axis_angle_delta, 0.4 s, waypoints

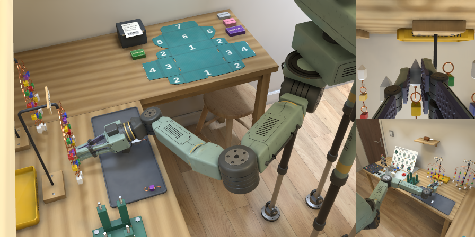R 908 -115 90, 98 1 -20, -1 100 0, 13. Base. Camera 813 715 983, -19 -68 -71, -95 30 -4

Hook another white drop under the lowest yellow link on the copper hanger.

position: 0.2 0.0 -0.5; rotation: -0.71 0.42 -0.57 0.1; gripper: 0.9
base: 0.0 0.0 0.0
